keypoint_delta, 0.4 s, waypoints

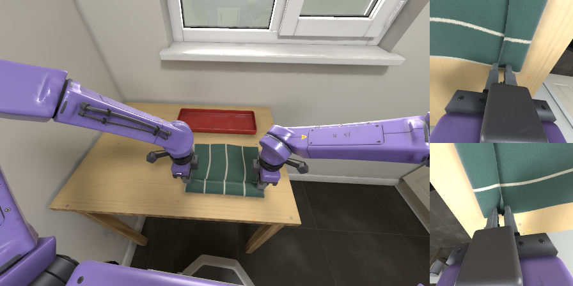R 160 509 264, 0 100 0, 9 0 100, 16. L -97 508 285, 0 100 0, -8 0 -100, 16. Base. Camera 535, 0 75 66, 100 0 0

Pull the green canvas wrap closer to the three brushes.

R498477521499501491500501507 L506478520500499493501499509 B500500500
